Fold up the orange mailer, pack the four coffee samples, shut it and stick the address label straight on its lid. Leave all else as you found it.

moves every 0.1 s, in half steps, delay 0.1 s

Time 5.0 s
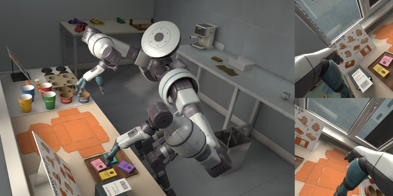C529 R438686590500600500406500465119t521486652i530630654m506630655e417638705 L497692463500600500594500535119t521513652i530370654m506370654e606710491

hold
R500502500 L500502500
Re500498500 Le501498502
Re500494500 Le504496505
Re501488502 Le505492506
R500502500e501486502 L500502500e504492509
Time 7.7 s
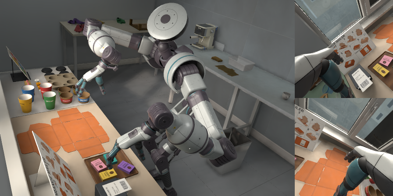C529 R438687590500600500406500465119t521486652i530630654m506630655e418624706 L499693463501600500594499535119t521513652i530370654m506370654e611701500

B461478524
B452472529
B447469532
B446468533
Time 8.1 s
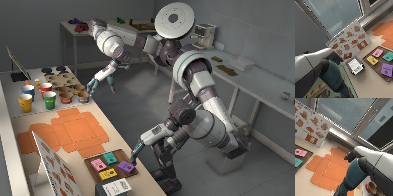C529 R456686596500600500409500458119t521486652i530630654m506630655e426624709 L526692474500600500591500542119t521513652i530370654m506370654e632701516

B447469532
B451471530
B459475526
B469481520
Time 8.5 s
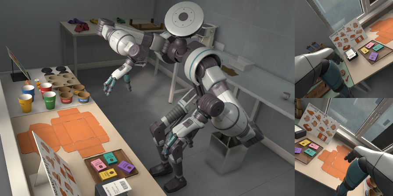C529 R478686606500600500413500450119t521486652i530630654m506630655e437624715 L559692490500600500587500550119t521514652i530370654m506370654e661701543

B480489512
hold
hold
R497504493
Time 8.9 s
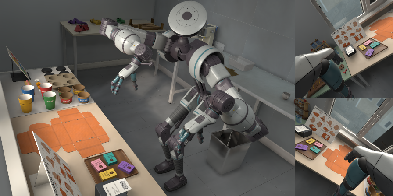C529 R485686610500600499415499447119t521486652i530630654m506630655e442624719 L569691497500600499585500553119t521514652i530370654m506370654e672701555

hold
hold
hold
hold
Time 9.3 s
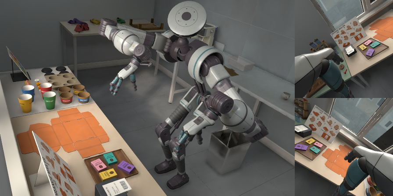C529 R484687608500600500415500448119t521486652i530630654m506630655e442624718 L568692496500600500585500552119t521514652i530370654m506370654e672701554

hold
hold
hold
hold
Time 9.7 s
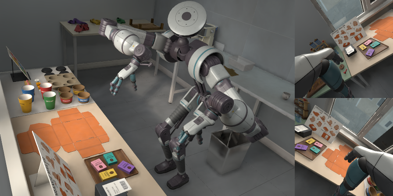C529 R484687608500600500415500448119t521486652i530630654m506630655e442624718 L568692496500600500585500552119t521514652i530370654m506370654e672701554

E489492
E465475
E434453
E412438
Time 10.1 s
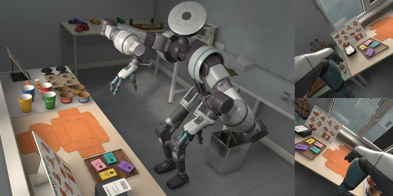C529 R485687609500600500415500448119t521486652i530630654m506630655e442624718 L568692496500600500585500552119t521514652i530370654m506370654e672701554

E412437
E434453
hold
hold
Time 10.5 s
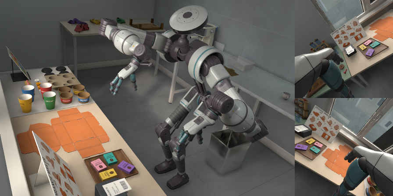C529 R485686609500600500415500448119t521486652i530630654m506630655e442624718 L568692496500600500585500552119t521514652i530370654m506370654e672701554

hold
hold
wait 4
R497498497
R494496492498498499500e498516499
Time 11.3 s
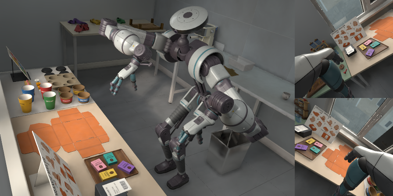C529 R485686609500600500415500448119t521486652i530630654m506630655e442624718 L568692496500600500585500552119t521514652i530370654m506370654e672701554

R490492487498496499500e495522503
R486492483498496499500e493530502
R480486480496496499500e493534502
R474486478496494499500e492546506
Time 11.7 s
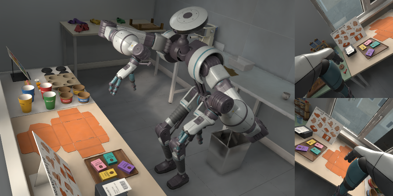C529 R483685606501600499416500446119t521486652i530630654m506630655e441628718 L568692496500600500585500552119t521514652i530370654m506370654e672701554

R468486478496494499500e491550511
R458486478494494498500e494562508
R452484480494494498500e495564509
R442488482496496499500e494570513
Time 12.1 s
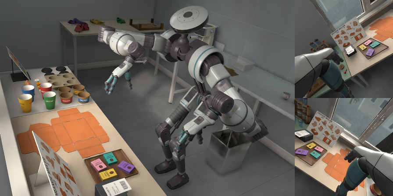C529 R476682601502600496418499442119t521486652i530630654m506630655e440638720 L568692496500600500585500552119t521514652i530370654m506370654e672701555

R434486486494496500500e497568516
R427494493496498499500e500578516
R416498500e502582520
R407506508497500500500e505582522
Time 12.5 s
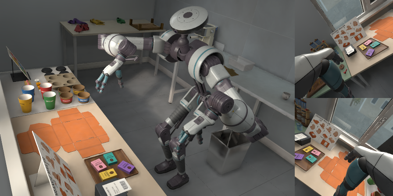C529 R463679598503600493420499440119t521486652i530630654m506630655e439653722 L568692496500600500585500552119t521514652i530370654m506370654e672701554

R401514518e508582525
R397518528500502500500e511580528
R395526537501504498500e514578527
R394534544504504498500e515574529
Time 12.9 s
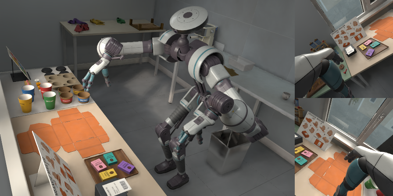C529 R445681601504600493420499440119t521486652i530630654m506630655e440670727 L568692496500600500585500552119t521514652i530370654m506370654e672701554

R398544552506504500500e517572530
R401546558506504500500e519568530
R407550563506506500500e521564531
R415552566508506499500e521556531
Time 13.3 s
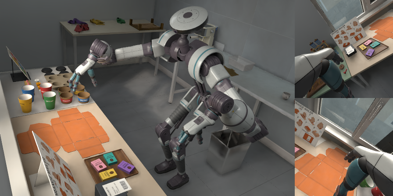C529 R423688611506600495419502442119t521486652i530630654m506630655e444685734 L568692496500600500585500552119t521514652i530370654m506370654e672701554

R423556569508504499500e519550530
R430554567508504499500e519546527
R441550563508504496500e519540524
R452544556507504498500e517532520
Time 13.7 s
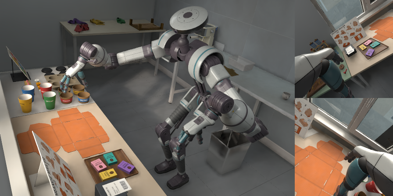C529 R404701627508600501417507445119t521486652i530630654m506630655e448697740 L568692496500600500585500552119t521514652i530370654m506370654e672701554

R460538550507504498500e514528517
R469532539506502500500e511522515
R478522529e508514509
R487514518503500500500e505508507
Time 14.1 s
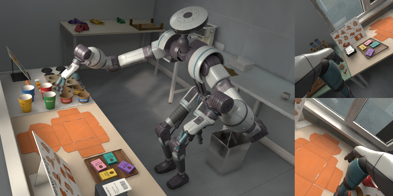C529 R396708637510599505416511447119t521486652i530630654m506630655e451703744 L568692496500600500585500552119t521514652i530370654m506370654e672701554

R495506509
hold
hold
R498502499t500501500i500499500m500499500 L486506504t500499500i500501500m500501500
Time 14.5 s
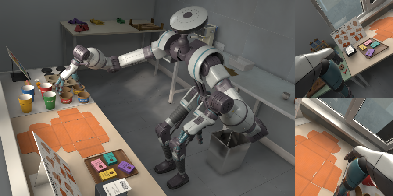C529 R394711640511599506416512448119t521486652i530630654m506630655e452704745 L568692496500600500585500552119t521514652i530370654m506370654e672701554

R497506497t500504501i500496501m500496500 L468512512t500496501i500504501m500504500
R493512496t500504501i500495501m500495500 L442520522501500498500t500496501i500505501m500505500
R491518495t500505501i500495501m500495500 L420526529t500495501i500505501m500505500
R490522494t500506501i500497501m500499500 L406530533501500498500t500494501m500501500
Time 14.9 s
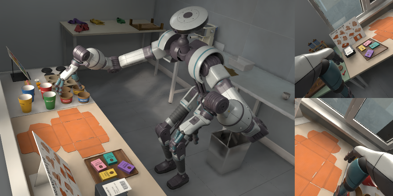C529 R393712640510599506416512448117t521489653i530626654m506627654e452704745 L562694498501600501585499552117t522511653i530374654m506373654e671699553

R490522494t500513502i500494501m500498500 L401534536501500498500t500487502i500507501m500502500
R490520494t500502500i500499500m500499500 L401534536t500498500i500501500m500501500e463460463
R490520494t500497499i500501499m500498500 L401532536500500500500t500503499i500498499m500502500e459456462
R490518494 L409530533m500501500e452472467
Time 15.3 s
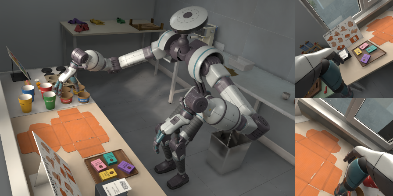C529 R391716639510599506416512448102t522499654i530620656m506624654e453705744 L542701506503600501585496552102t522501654i530381655m506376654e665689545

R491516495 L420528529502500501500e435522481
R494518495 L420530529e416562491
R492518494500502500500 L410532531502500501500e403566494
R490522494 L401534536501500498500e395560494
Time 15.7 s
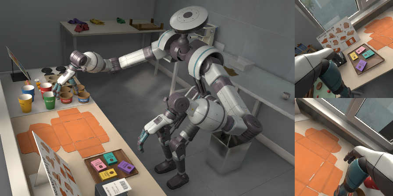C529 R389719638511599506416512448109t522493653i530623654m506623654e453706743 L527707512504600502585495553110t522507653i530377654m506377654e651691540

R488522495 L398534539e392556500
R493524496 L398536539501500498500
R496522499 L401536539
R497522497 L399534538501500498500
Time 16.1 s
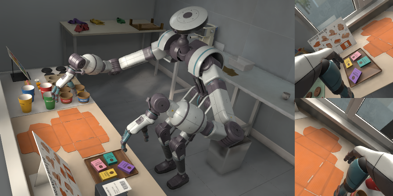C529 R387725636511599507415513448109t522493653i530623654m506623654e454707742 L504715520506600504585493553110t522507653i530376654m506377654e629703540

R497522497 L399536538
R497524497 L399536538
R498526499 L402538538498500499500
R498526499 L402540538500500497500
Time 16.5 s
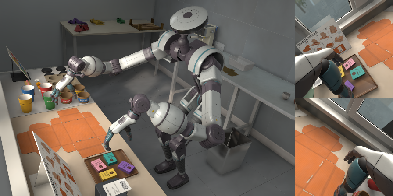C529 R386729636511599507415512448109t522493653i530623654m506623654e455709742 L483722528507600505585492552110t522507653i530376654m506377654e607711543

R498524499 L404544536501500498500
R496524499 L405548535
R496524499 L406550536500500500500
R497524497 L409552536501500498500
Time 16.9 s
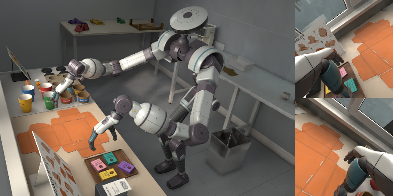C529 R386735635511599506415513448109t522493653i530623654m506623654e456711742 L463731536509599505585490552110t522507653i530376654m506377654e587715549

R497522497 L412550533
R498520499 L421546528500500500500
R500514500 L442534522
R500510500 L466520513
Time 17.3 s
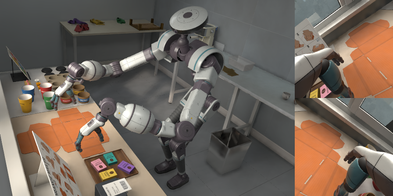C529 R385739635511599506415512448109t522493653i530623654m506623654e457713741 L446740543510599507584488552110t522507653i530376654m506377654e571717557

L486510504
hold
L503502497500500500500
hold
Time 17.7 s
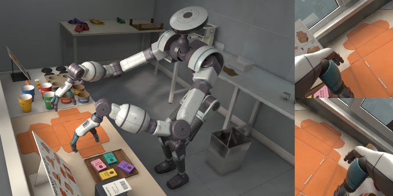C529 R385741635511599506415512448109t522493653i530623654m506623654e457713741 L439744545510599506584488552110t522507653i530376654m506377654e567717559

R499504502 L501504498
R497514500 L501512498
R497526500 L504524495
R496538499 L504536495
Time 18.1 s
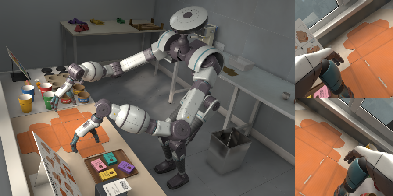C529 R385742635511599506415512448109t522493653i530623654m506623654e458714741 L440745545510599506584488552110t522507653i530376654m506377654e567718559

R497542500 L504540495e513508500
R499538502 L503534497
R500526503 L503522497
R502516501 L504522501
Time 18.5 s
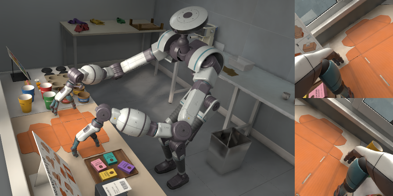C529 R384749635511599506415513448109t522493653i530623654m506623654e459716741 L440751544510599506585488552110t522507653i530376654m506377654e569719560

R501512498 L504522501
L503522500m499499501
hold
Lm499499502
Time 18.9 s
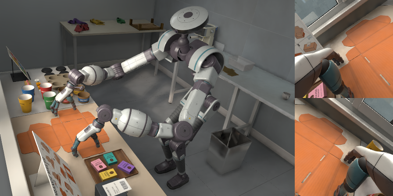C529 R385751635510599506415511448110t522493653i530623654m506623654e460717742 L440752544508600505585491552110t522507653i530376654m506377653e570720560

hold
R500510500
R503510503 L506520502m498499502
R510508506m500500501 L513518509
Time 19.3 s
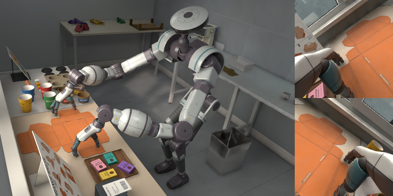C529 R385751636509599506415511448110t522493653i530623654m506624654e460717742 L440752544507600504585492552110t522507653i530376654m506377654e571720560

R521508513e503500521 L522514514
R528506519m500497501 L531512519
R536506523 L539508522m500507501
R542506525m500495501 L546506526m500509501
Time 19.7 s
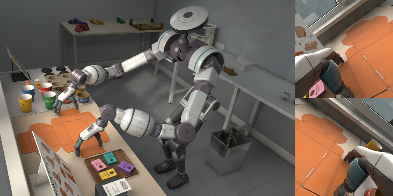C529 R389751638509599506415510448111t522493653i530624654m506626654e461718746 L445752547507600504585492552113t522507653i530376654m505370654e574722559

R548506527503500497500 L549506529m500510501
R553506530 L552506531m501509501
R558506534m501496501 L555506534i500501500m501508501
R560506535i500499501 L558506534i500501501m501507501
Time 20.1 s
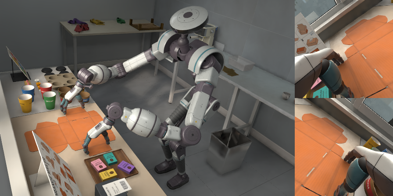C529 R399751644508599506415510448110t521493653i530624654m506624655e464720755 L455751553508600505585490552110t522507653i530377654m505376655e583725558

R560504535 L558506534i500500501
R561506533e516504545 L557508532504502495500e546506492
R559506532i500499500m500497500e516502545 L557508532m501503501
R559506532e516502543 L557508532m501503500
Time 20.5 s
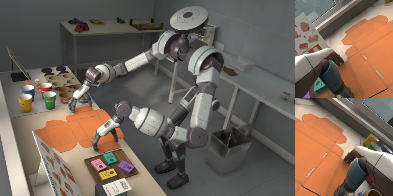C529 R411751651508599506415510448110t521493653i530623655m506623655e468722765 L467751560509600505585490551109t522507653i530377655m506378655e593727557

R558506534e518502541 L557508532i500499499
R555506531m500498500e517502538 L552508531m500503500
R546504526501502496500e515500531 L545506528m500502500
R538504520 L536506523
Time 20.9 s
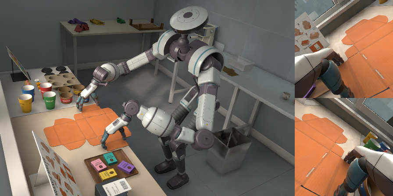C529 R422751658508599506415510449109t521493653i530623655m506623655e472723774 L478751566509599505585490551109t522507653i530377655m506378655e603728557

R527504515m500498500 L527506515
R518504510 L518506510
Rm500499500 Lm501501501
hold
